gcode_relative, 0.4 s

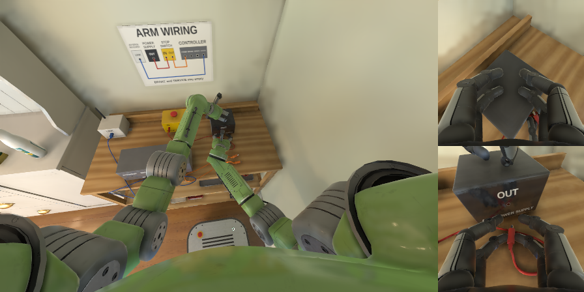R 593 -103 26, 80 -24 -55, -28 -96 1, 24, tips 18 -20 146, 18 20 146, -18 12 144, -18 -12 144. L 696 -115 116, 42 -53 -73, -78 -62 0, 27, tips 18 22 147, 18 -21 146, -18 -21 146, -18 22 146. Base. Camera 96 -9 730, 53 -8 -84, -14 -99 0

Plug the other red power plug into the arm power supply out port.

T1 G91 G1 X0.2 Y-0.2 Z8.7 A0.3 B1.7 C4.7 S24.4
T2 M100 (ring) 0.0 -0.9 0.7
